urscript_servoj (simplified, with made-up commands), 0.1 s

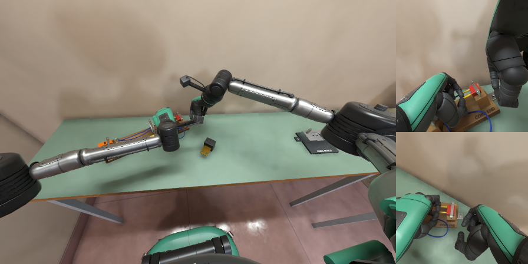R joints 79 44 -76 99 66 -65 64, 549 -81 61, -24 33 -91, 97 0 -26, 5, tips 18 33 106, 18 61 108, 6 43 74, -10 40 66, -21 40 59. L joints 72 26 -89 104 0 -84 106, 576 4 45, 47 -10 -87, -86 -29 -43, 0, tips 17 -38 106, 19 -52 109, 7 -44 64, -10 -43 57, -21 -42 52. Torso joints 214. Base. Head -11 40. Camera 151 -16 459, 64 -15 -76, -19 -98 3
right: servoj([1.3793, 0.7753, -1.3250, 1.7366, 1.1548, -1.1432, 1.1121])
right: rq_move(242)
right: set_thumb([0.018, 0.033, 0.106])
right: set_index([0.018, 0.061, 0.108])
right: set_middle([0.006, 0.043, 0.074])
right: set_ring([-0.010, 0.040, 0.066])
right: set_little([-0.021, 0.040, 0.059])
left: servoj([1.2622, 0.4514, -1.5493, 1.8152, -0.0036, -1.4577, 1.8516])
left: rq_move(255)
left: set_thumb([0.017, -0.038, 0.106])
left: set_index([0.019, -0.052, 0.109])
left: set_middle([0.007, -0.044, 0.064])
left: set_ring([-0.010, -0.043, 0.057])
left: set_little([-0.021, -0.042, 0.052])
set_torso([0.214])
set_base([0.000, 0.000, 0.0000])
set_head([-0.1988, 0.7001])

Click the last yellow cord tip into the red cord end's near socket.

right: servoj([1.3780, 0.7775, -1.3243, 1.7347, 1.1574, -1.1405, 1.1081])
right: set_thumb([0.018, 0.032, 0.106])
right: set_index([0.019, 0.062, 0.108])
right: set_middle([0.006, 0.044, 0.074])
right: set_little([-0.022, 0.040, 0.059])
left: servoj([1.2604, 0.4120, -1.5446, 1.7830, -0.0041, -1.4797, 1.8539])
left: set_thumb([0.021, -0.059, 0.091])
left: set_index([0.024, -0.033, 0.092])
left: set_middle([0.007, -0.045, 0.063])
left: set_ring([-0.011, -0.042, 0.056])
left: set_little([-0.021, -0.042, 0.051])
set_base([0.000, 0.000, 0.0002])
set_head([-0.1966, 0.7000])
